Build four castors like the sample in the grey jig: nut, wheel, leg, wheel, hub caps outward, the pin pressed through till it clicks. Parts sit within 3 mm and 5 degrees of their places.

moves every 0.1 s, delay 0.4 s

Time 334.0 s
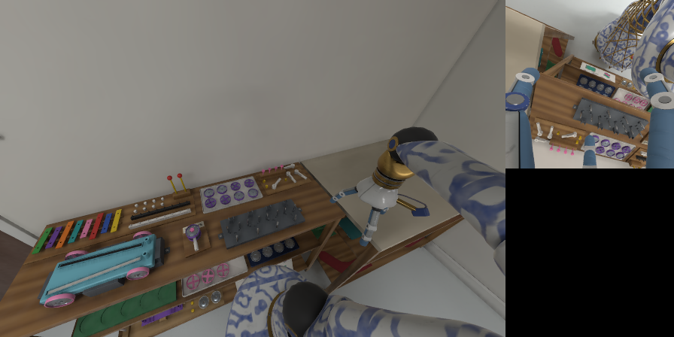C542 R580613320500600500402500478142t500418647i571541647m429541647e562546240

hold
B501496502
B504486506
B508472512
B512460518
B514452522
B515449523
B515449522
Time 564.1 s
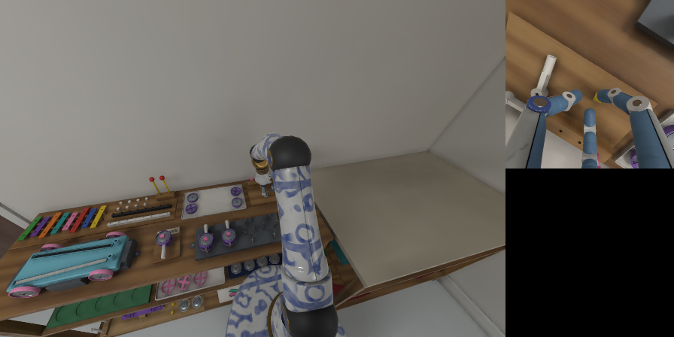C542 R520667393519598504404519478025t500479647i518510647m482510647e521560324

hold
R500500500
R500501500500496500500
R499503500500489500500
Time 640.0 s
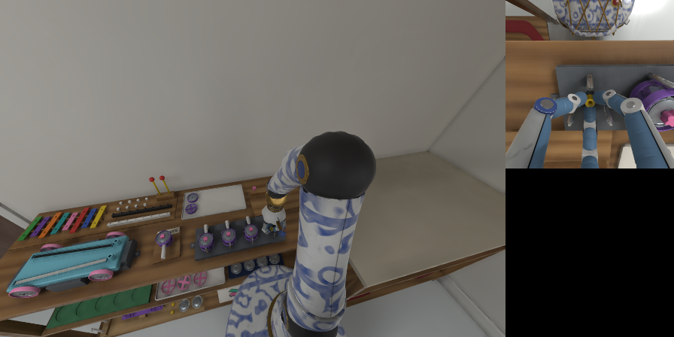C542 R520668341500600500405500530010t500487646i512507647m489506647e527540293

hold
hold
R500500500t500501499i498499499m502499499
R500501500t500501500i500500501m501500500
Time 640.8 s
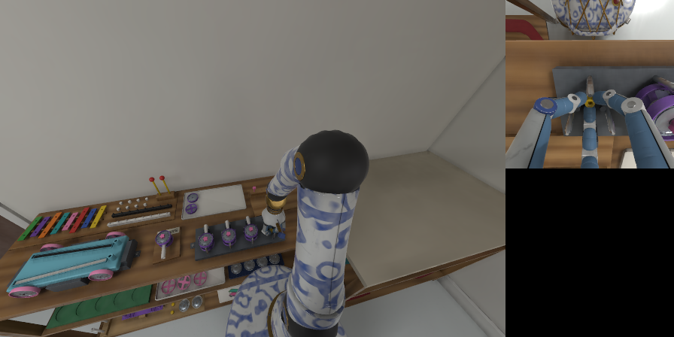C542 R520671341500600500405500530011t500487646i512506646m489506647e526541295

R500494500t500492500i507504500m491505500
R500488500t500487500i511507500m488507500
R500481500t500484500i514508500m485509500
R499476501t500483500i515509500m484509500
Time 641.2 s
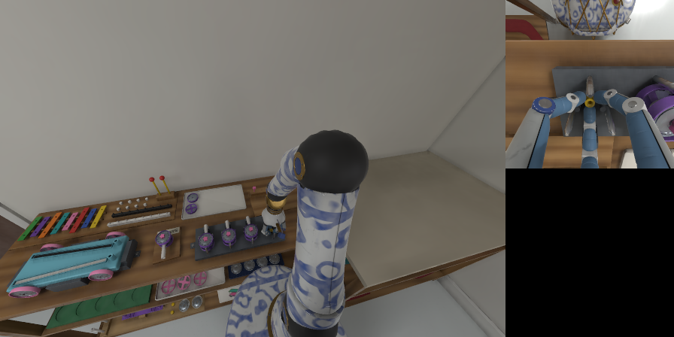C542 R520671341500600500405500530014t500484646i514507647m488507646e526541295

R490473504500498500500t500483500i516509500m484509500
R478474507500496500500t500488500i512507500m488507500
R466479510500495500500
R458484513500494500500i503502500
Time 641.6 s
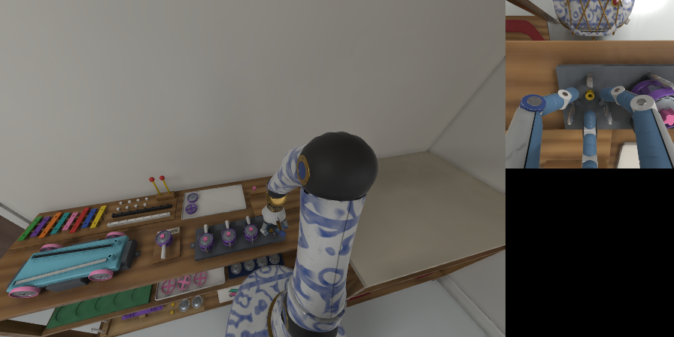C542 R520667341500600500405500530035t500474647i522512647m479512646e527540290

R454489515500493501500t500499500
R453493515499492501500
R454495515500492501500
R453496515500493501500
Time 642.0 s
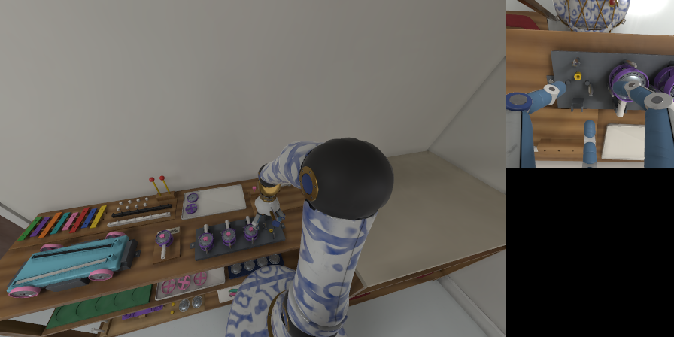C542 R511654344500600500403500525075t500454647i540522647m461523647e525538285

R453498515500493501500
R453500515500492501500
R454501515501492501500e477514520
R453502515501493501500
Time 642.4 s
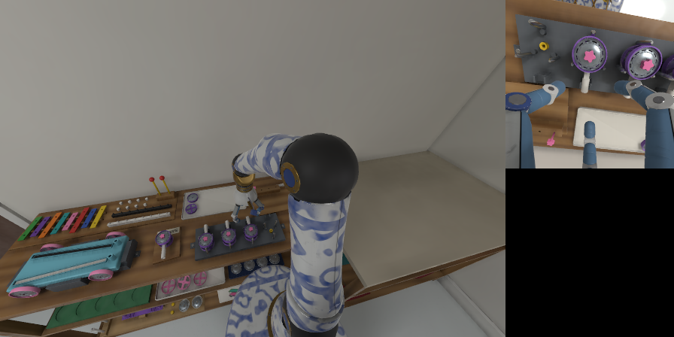C542 R493651350500600500401500515077t500454647i540523647m460523646e520541292

R453504515500493501500
R453505515500492501500
R454507515501493501500
R455509515501493501500
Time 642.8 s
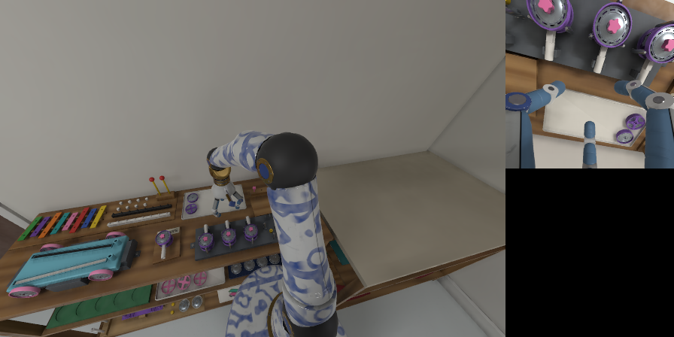C542 R469650358500600500400500502077t500454647i540523647m460523646e511546302

R455513515501493501500
R457516515501493501500
R464519512500494501500
R473522509500496501500
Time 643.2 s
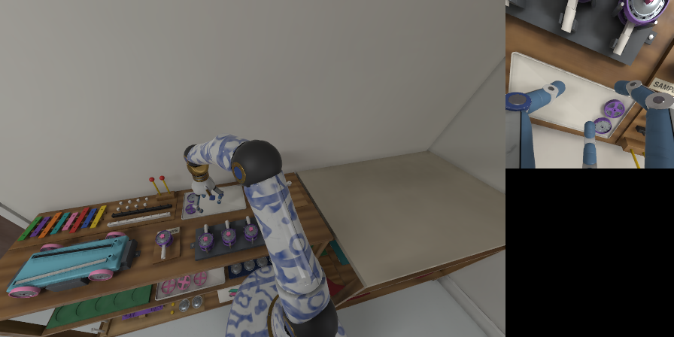C542 R448652364500600499400500491077t500454647i540523647m460523646e500556312

R484520506501497501500
R493515503
R498508502
hold
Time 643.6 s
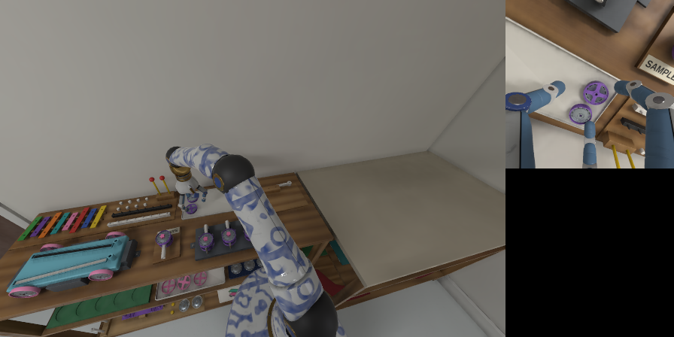C542 R429659370500600499402500481077t500454647i540523647m460523646e487572320

R501500500
hold
R500501500t500503500i497499500m502499500
R500507500t500505500i496498500m504498500
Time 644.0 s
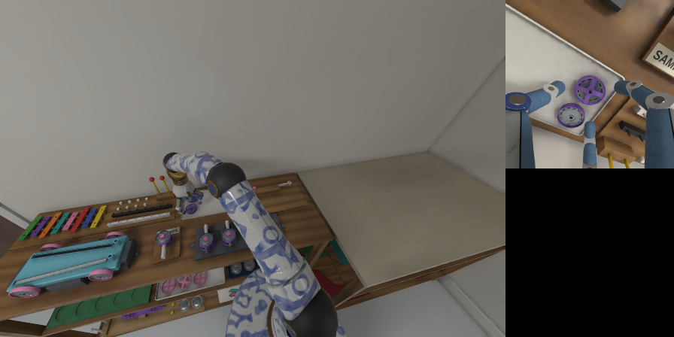C542 R424666372500600500403500478077t500454647i540523647m460523646e483578322

R501513500t500505500i496498500
R501514500t500505500i496497500m504498500
R501513500t500505500i496497500m504497500
R500509500t500505500i495497500m504497500
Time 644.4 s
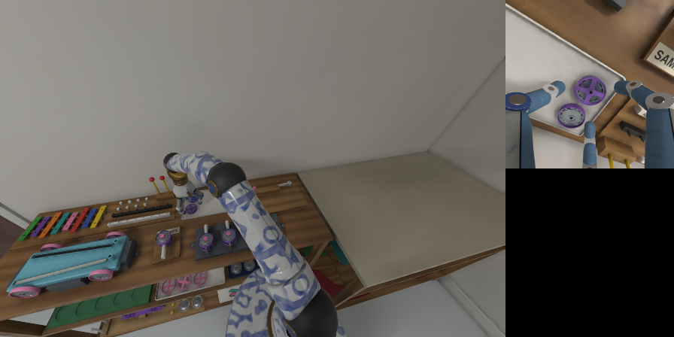C542 R424667372500600500402500478076t500454647i540523647m460523646e483578322

R500505500t500505500i495498500m504498500
R500502500t500505500i495498500m504498500
Rt500505500i495497500m504498500
Rt500505500i495497500m504498500
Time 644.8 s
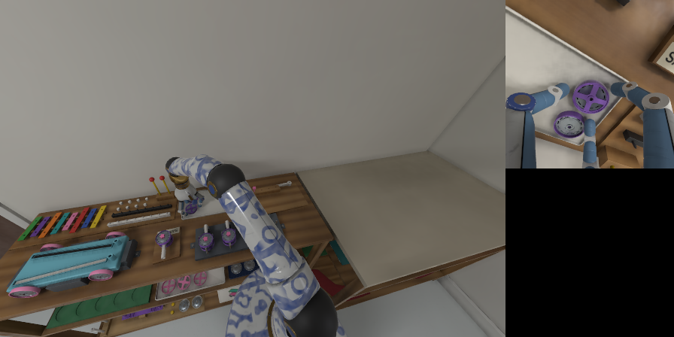C542 R425672372500600500403500478064t500461647i535520647m465521647e483580323

Rt500501500i500499500m501499500
Rt500503499i495497498m504497499
Rt500507497i491494496m509495497
Rt500509497i489493496m511494497
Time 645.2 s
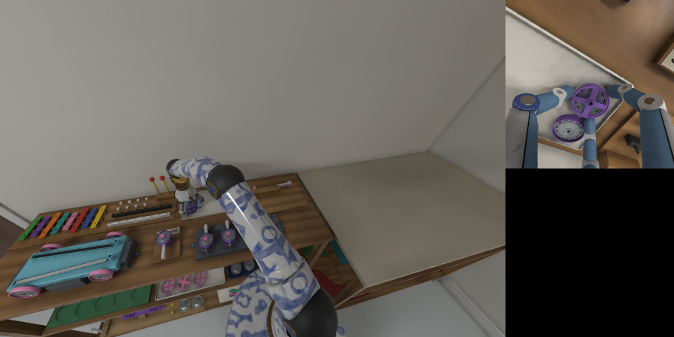C542 R425674372500600500403500478052t500467647i529517647m469518647e482581323

Ri490494497m510495497
R501497499
R501493499
R503488499
R507483498
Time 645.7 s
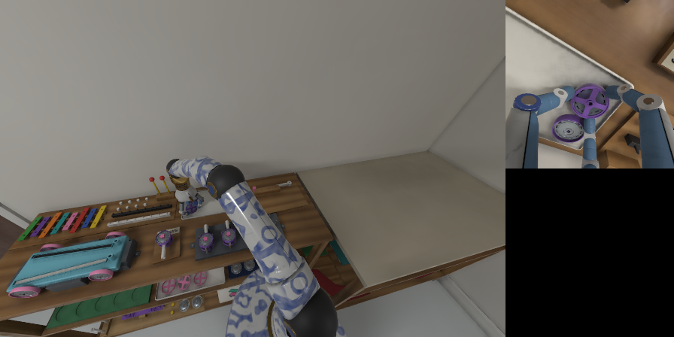C542 R425674372500600500403500478050t500468646i528517646m470517646e482581323

R516479495
R524477493500501499500
R533477490
R541479487500501500500
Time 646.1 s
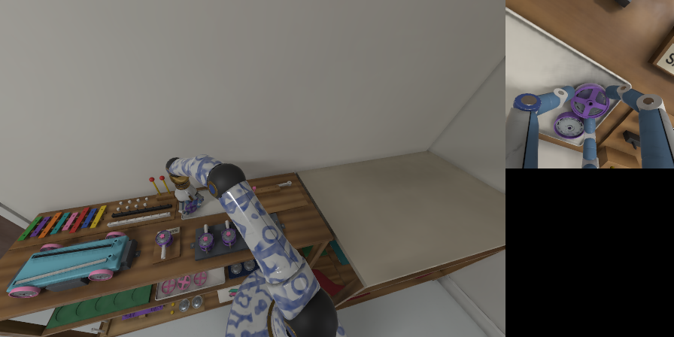C542 R425672372500600500403500478050t500468646i528517646m470517646e483579323

R545482486
R547486486499501499500
R549489485499502499500
R548491485
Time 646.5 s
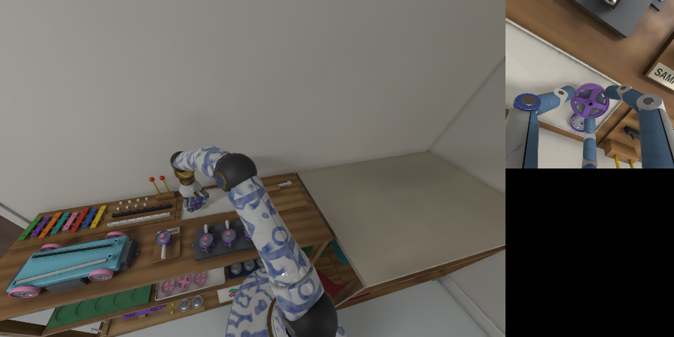C542 R436661369500600501402500479050t500468646i528517646m470517646e492567318

R549492485499501499500
R549494486499501499500
R548496486500501499500
R548496486500501499500
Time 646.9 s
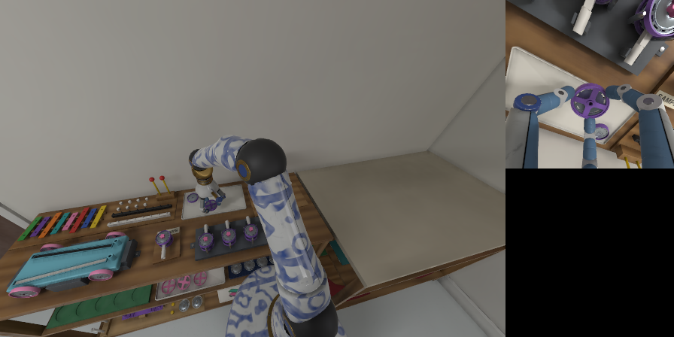C542 R456655362499600501402500481050t500468646i528517646m470517646e505553310

R549497485499501500500
R550499485499502500500
R550501486
R548502486500501499500
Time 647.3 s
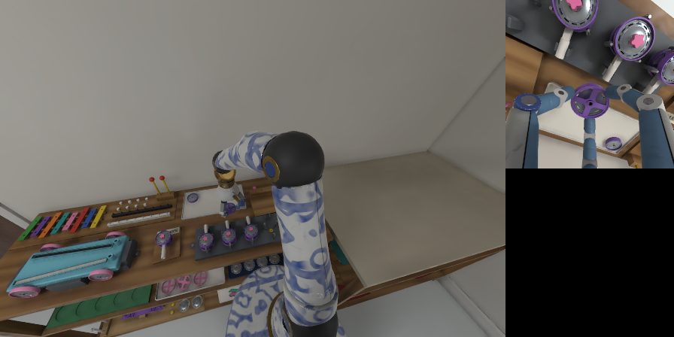C542 R478652356500600501402500483050t500468646i528517646m470517646e516544300

R543503487500501499500
R536505489
R525507493499501499500
R517507496
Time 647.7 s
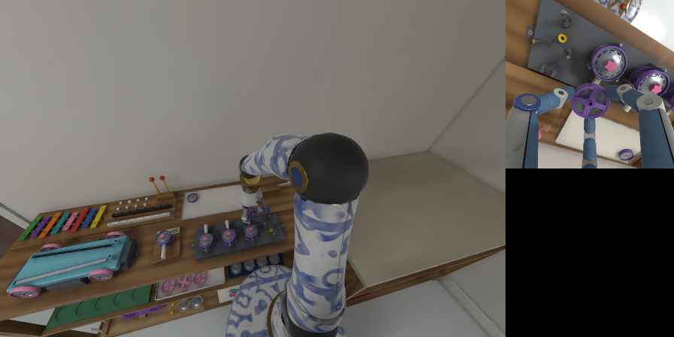C542 R500652349499600500401499485050t500468646i528517646m470517646e524539289

R508504498
hold
hold
hold
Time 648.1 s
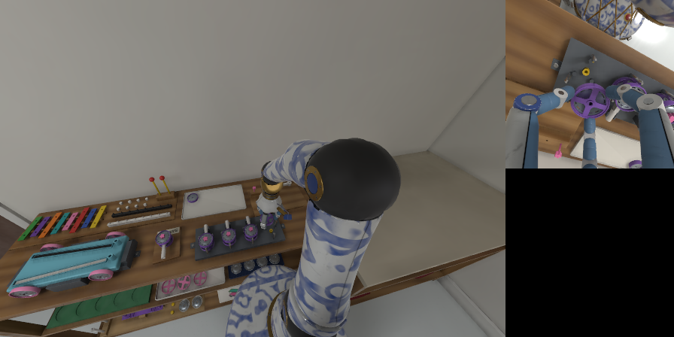C542 R516654344499600500401499486050t500468646i528517646m470517646e528538284

R505503495
R509506490
R506508492
R502510498
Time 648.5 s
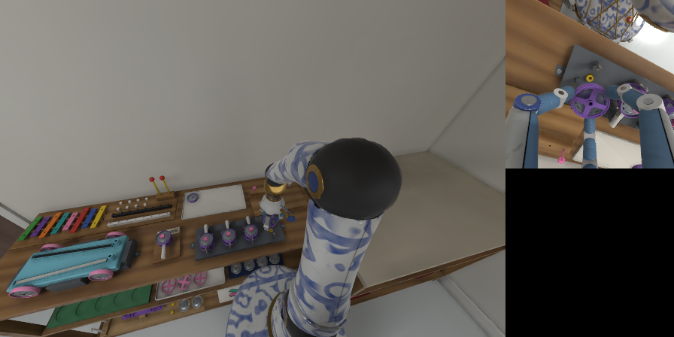C542 R518655344500600500401500486050t500468646i528517646m470517646e528538284

R500514500
R500517500
R500517500
R500515500
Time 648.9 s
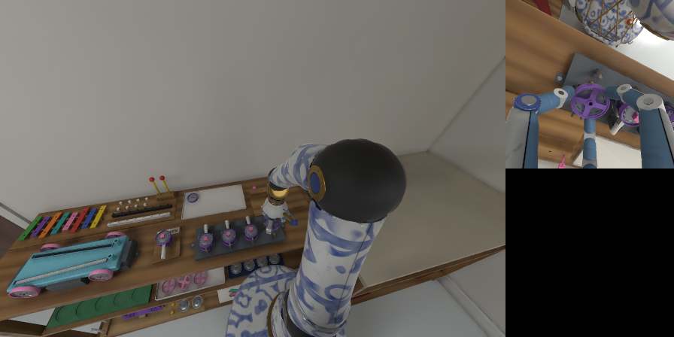C542 R520658341500600500401500486050t500468646i528517646m470517646e528538284

R500510500
R500506500
hold
hold
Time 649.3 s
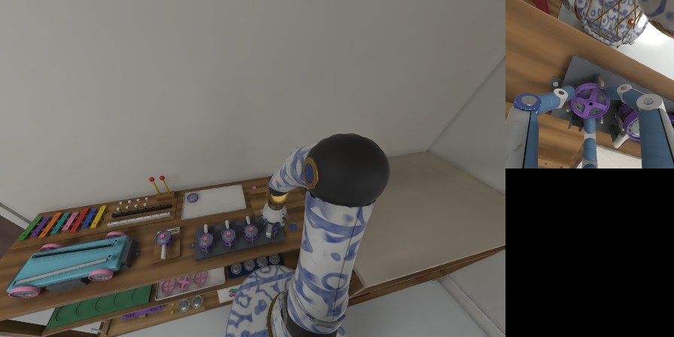C542 R520665341500600500401500486050t500468646i529517646m470517646e528539290

hold
R500501500t500504499i495497499m505497499
Rt500501500i499500500m501500500
R500501500t500499500i501500500m499500500
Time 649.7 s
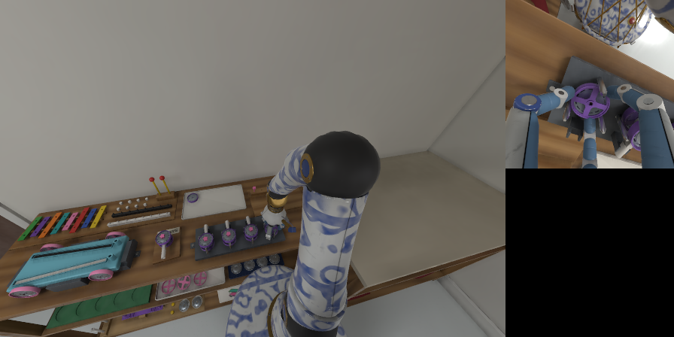C542 R520668341500600500401500486050t500468646i528517646m470517646e528540293

Rt500498500i501501500m499501500
Rt500498500i502501500m498501500
R500498500t500497500i502501500m498501500
R500493500t500496500i503502500m497502500
R500488500t500496500m498501500
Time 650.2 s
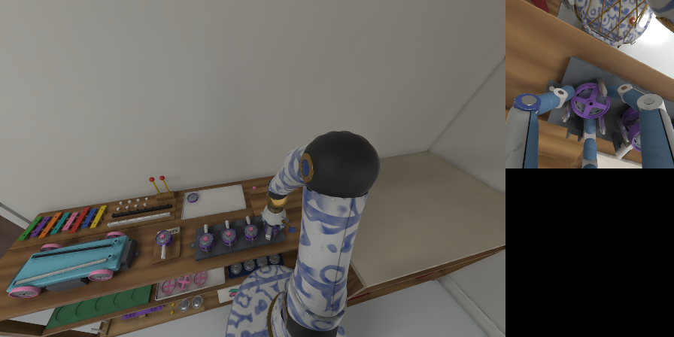C542 R520668341500600500401500486052t500467647i530518647m469518647e528540293

R500481500i502501500
R501477503
R507480516500497500500
R514486531500493500500
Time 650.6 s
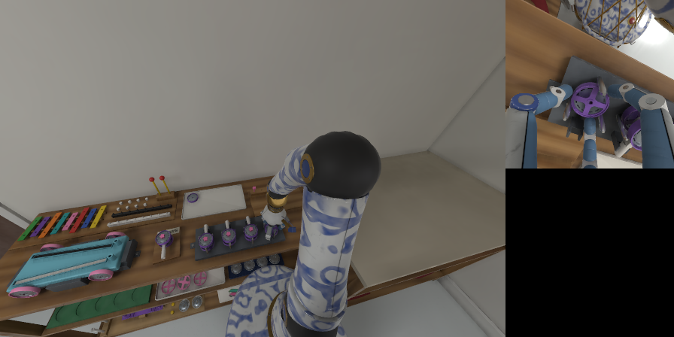C542 R520667341500600500401500486058t500464647i532519647m467519647e528540292

R518492541500491500500
R520495546500490500500
R521498548500490500500
R521499548501490500500
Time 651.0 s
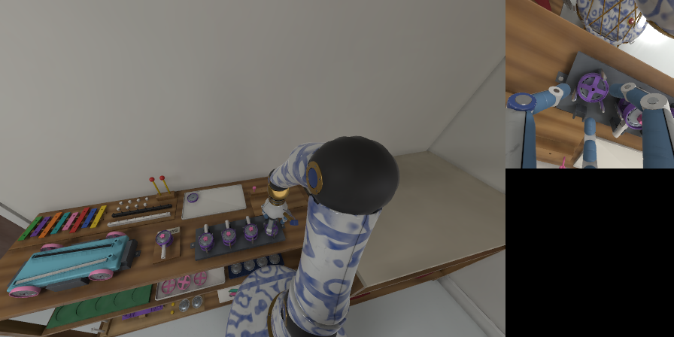C542 R522658344500600500401500485062t500461647i534520647m466520647e529538287

R521500548501490500500
R521501549501490500500
R521502549502490501500
R521502548502490501500
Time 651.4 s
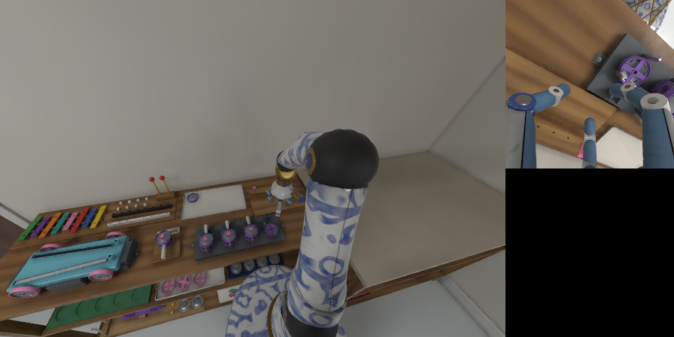C542 R530656363500600499405500470062t500461647i534520647m466520647e532543300

R521504548501489500500e509530533
R521506547501490500500
R519507543502491500500
R516509536502493500500
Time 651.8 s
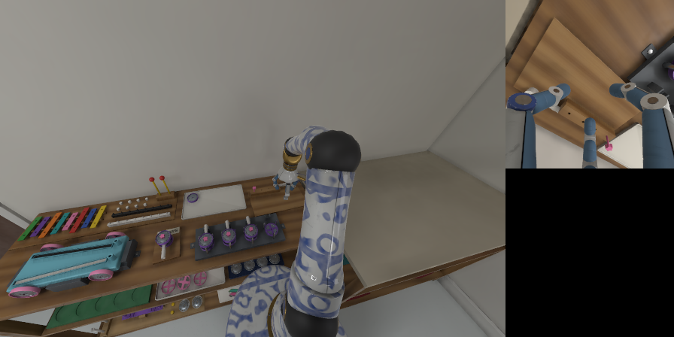C542 R540656385500600499410499455062t500461647i534520647m466520647e538553315

R510510525501495499500
R506510515501497499500
R503506507
hold
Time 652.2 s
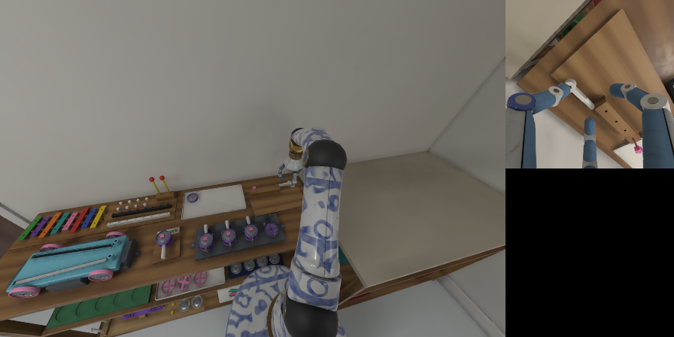C542 R549658405499600499418499442062t500461647i534520647m466520647e543567329

hold
hold
R499506499500501500500t500505500i496497500m504497500
R498512498500502500500
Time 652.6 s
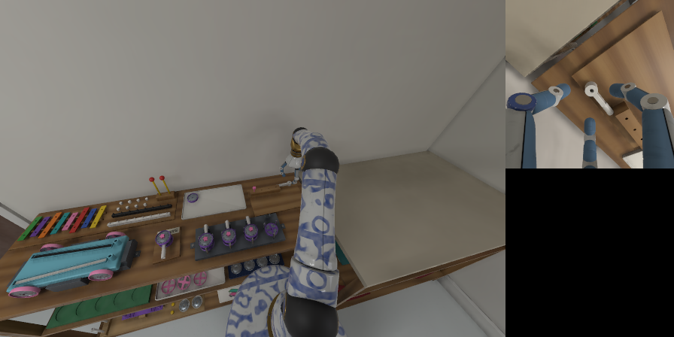C542 R553662413500600500422500438062t500461647i534520647m466520647e544576336

R498514498500502500500t500505500i495497500m504497500
R498513499t500505500i495497500m505498500
R499511500t500505500i495497500m505498500
R500509499t500505500i495497500m505498500
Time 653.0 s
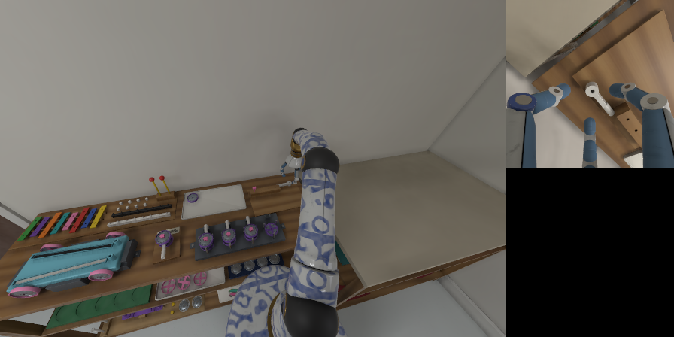C542 R552663413500600500421500438060t500462647i533519647m467519647e544576336

R500508499t500505500i495497500m504497500
R500506500t500505500i495497500m504497500
R500504500t500505500i495497500m504497500
R500502500t500505500i495497500m504498500
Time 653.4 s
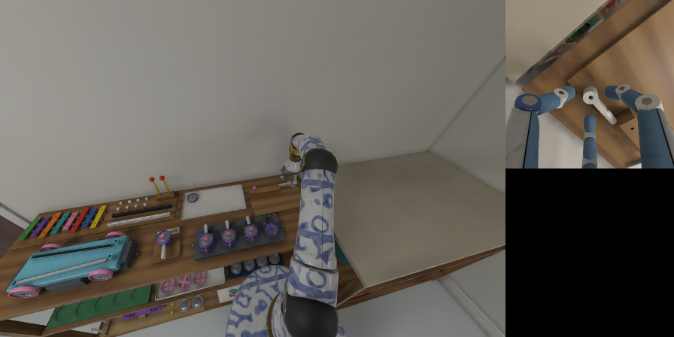C542 R552669412500600500420500440046t500469647i527516647m473516647e544578337

R500501500t500505500i495497500m505498500
Rt500505500i495497500m505498500
Rt500505500i495497500m504497500
R500500500t500505500i495497500m504497500
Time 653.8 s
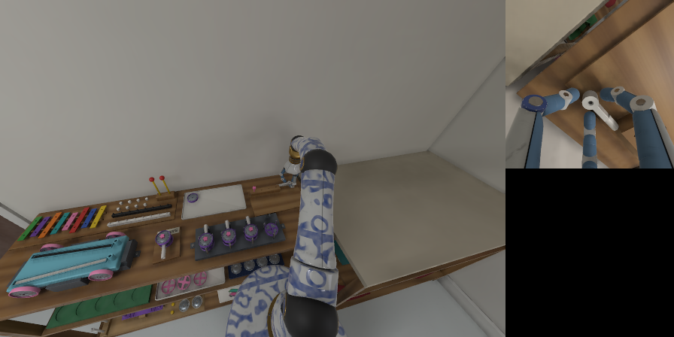C542 R552671412500600500420500440035t500475647i522513647m477513647e545579337

Rt500501500i497499499m502499499
Rt500504498i494496496m506497497
Rt500507496i490494494m510495495
Rt500509495i488493493m512494494
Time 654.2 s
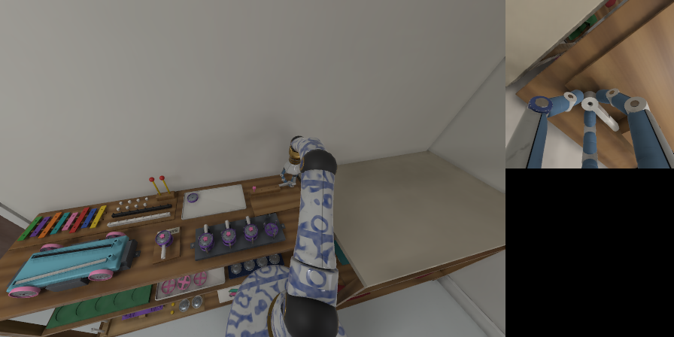C542 R552672412500600500420500440022t500482647i516509647m482510647e545579337

R500497500t500508496
R500493500
R500487500
R499481498500501500500
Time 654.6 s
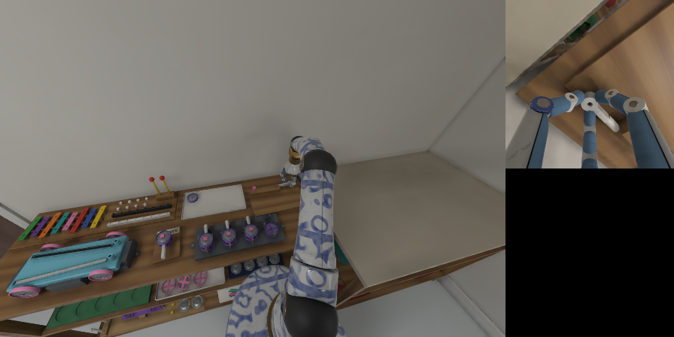C542 R552672412500600500420500440019t500483646i514508647m483510647e545579337

R497477492500505500500
R493476484500510500500
R487478473499516500500
R483481463499522500500
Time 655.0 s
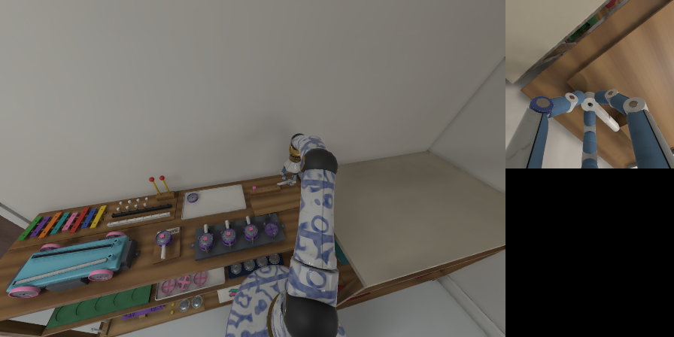C542 R552668412500600500420500440019t500483646i514508646m483509646e544578336

R482485459499525500500
R481489457499527500500
R481492457499527500500
R480494456498527500500
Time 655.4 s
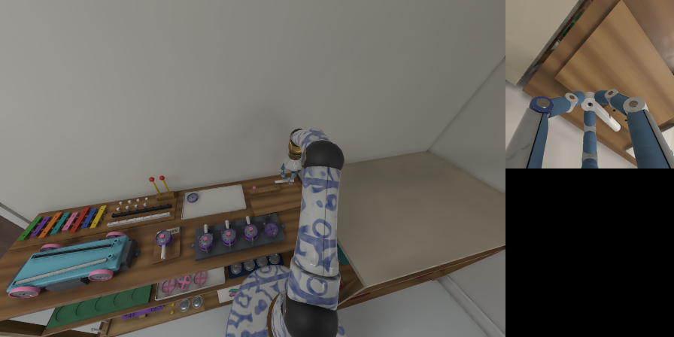C542 R548658403500600500410500457019t500483646i514508646m483510646e542567329

R481495455498527500500
R481497456499527500500
R480498455499528500500
R481499456498527500500
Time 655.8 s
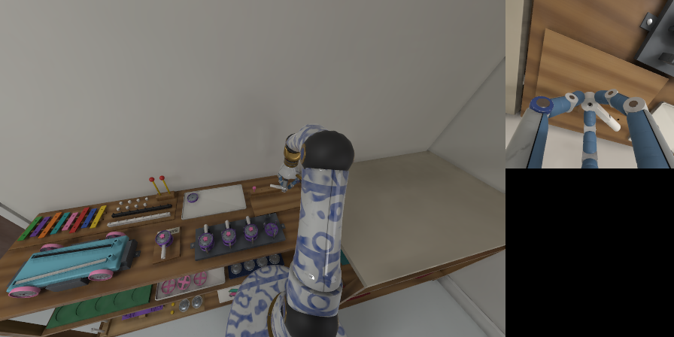C542 R539653384500600501400500496019t500483646i514508646m483510646e535552315

R481500456498527500500
R481501456499527500500
R483503460499524500500
R486504468499520500500
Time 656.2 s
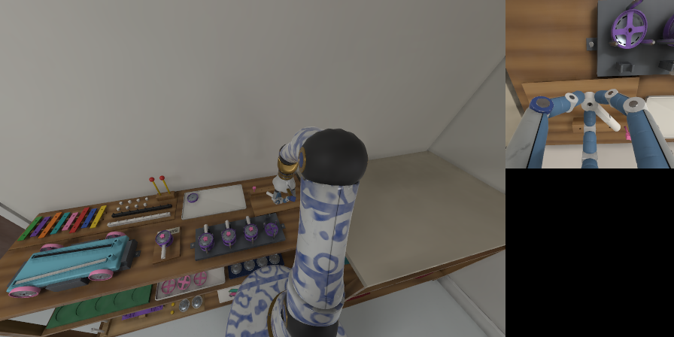C542 R530652365500600501407500537019t500483646i514508646m484510646e529543300

R490506478499515500500
R494506485499509500500
R497504493499504501500
hold
